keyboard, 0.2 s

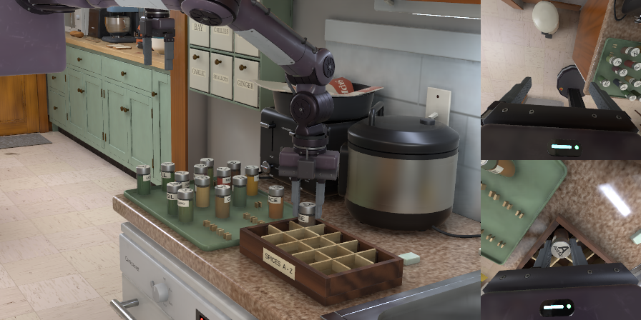R 138 451 1334, 0 100 0, 97 0 -24, 33. L -217 235 1910, 0 100 0, 55 0 -83, 110. Base. Camera 527, 0 25 97, 100 -1 0

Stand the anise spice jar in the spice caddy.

R> d1 s1 z15
